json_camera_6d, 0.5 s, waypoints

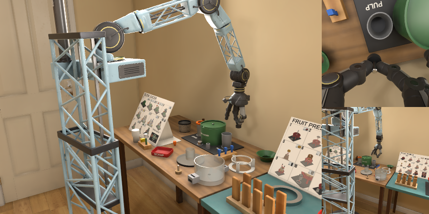R 456 84 1722, 5 96 28, -22 -26 94, 3, tips 0 -16 175, 30 96 176, 0 10 177, -30 95 176. Camera 707, -5 -97 -25
{"arm": {"position": [0.456, 0.084, 1.722], "rotation": [-0.974, 0.109, -0.200, -0.222, -0.262, 0.939], "gripper": 0.003, "thumb": [0.000, -0.016, 0.175], "index": [0.030, 0.096, 0.176], "middle": [0.000, 0.010, 0.177], "ring": [-0.030, 0.095, 0.176]}}

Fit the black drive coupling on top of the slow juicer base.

{"arm": {"position": [0.346, 0.044, 1.799], "rotation": [-0.984, 0.088, -0.155, -0.172, -0.260, 0.950], "gripper": 0.000, "thumb": [0.000, 0.009, 0.162], "index": [0.030, 0.095, 0.176], "middle": [0.000, -0.028, 0.153], "ring": [-0.030, 0.094, 0.176]}}
